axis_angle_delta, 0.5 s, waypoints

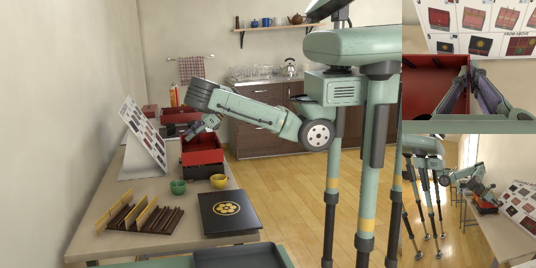R 644 -303 903, 79 12 -60, 14 -99 0, 5. Base. Camera 506 981 1290, 6 -96 -28, -100 -5 -7

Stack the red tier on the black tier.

position: 0.3 0.4 -0.6; rotation: 0.93 0.36 -0.04 0.5; gripper: 0.0
base: 0.0 0.0 0.0
